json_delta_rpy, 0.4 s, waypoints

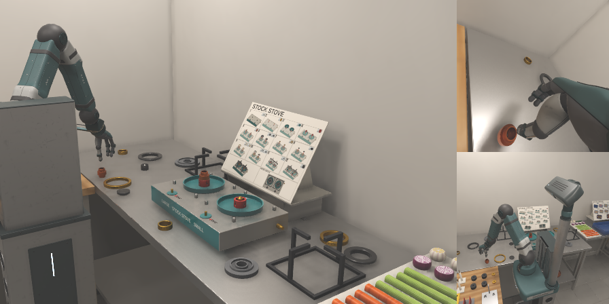R 360 -373 87, 1 0 -100, 59 -81 0, 52, tips 15 13 125, 24 80 126, 6 81 126. Base. Camera -1542 286 695, 79 -55 -29, -57 -82 1

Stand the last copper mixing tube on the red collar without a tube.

{"arm": {"position": {"x": -19.9, "y": 26.5, "z": -16.2}, "rotation": {"roll": -0.1, "pitch": 0.5, "yaw": 0.5}, "grip": 0.55, "thumb": {"thumb_x": 0.0, "thumb_y": -0.2, "thumb_z": 0.0}, "index": {"index_x": 0.0, "index_y": 0.2, "index_z": 0.0}, "middle": {"middle_x": 0.0, "middle_y": 0.1, "middle_z": 0.0}}, "base": {"forward": 0.2, "left": 0.0, "turn_left": 0.0}}
